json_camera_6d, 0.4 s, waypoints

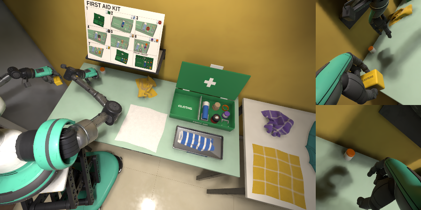R -453 -186 1115, 1 40 91, 58 -75 32, 37, tips 16 9 124, 15 80 125, 6 44 74, -10 40 66, -21 39 59. L -681 -171 1066, 16 32 93, -78 62 -8, 24, tips 15 -18 124, 15 -70 125, 6 -45 62, -10 -43 56, -22 -42 51. Base. Camera 1019, 5 -48 -87
{"right": {"position": [-0.453, -0.186, 1.115], "rotation": [-0.813, -0.529, 0.242, 0.582, -0.746, 0.325], "gripper": 0.037, "thumb": [0.016, 0.009, 0.124], "index": [0.015, 0.080, 0.125], "middle": [0.006, 0.044, 0.074], "ring": [-0.010, 0.040, 0.066], "little": [-0.021, 0.039, 0.059]}, "left": {"position": [-0.681, -0.171, 1.066], "rotation": [0.601, 0.719, -0.350, -0.784, 0.615, -0.083], "gripper": 0.024, "thumb": [0.015, -0.018, 0.124], "index": [0.015, -0.070, 0.125], "middle": [0.006, -0.045, 0.062], "ring": [-0.010, -0.043, 0.056], "little": [-0.022, -0.042, 0.051]}, "base": [0.000, 0.000, 0.000]}

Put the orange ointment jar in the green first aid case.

{"right": {"position": [-0.454, -0.219, 1.153], "rotation": [-0.827, -0.513, 0.230, 0.562, -0.765, 0.314], "gripper": 0.035, "thumb": [0.016, 0.012, 0.124], "index": [0.015, 0.081, 0.125], "middle": [0.007, 0.044, 0.074], "ring": [-0.011, 0.040, 0.066], "little": [-0.021, 0.039, 0.060]}, "left": {"position": [-0.681, -0.171, 1.066], "rotation": [0.601, 0.719, -0.350, -0.784, 0.615, -0.082], "gripper": 0.009, "thumb": [0.017, -0.034, 0.121], "index": [0.017, -0.054, 0.121], "middle": [0.006, -0.044, 0.063], "ring": [-0.010, -0.043, 0.056], "little": [-0.022, -0.042, 0.051]}, "base": [0.000, 0.000, 0.000]}
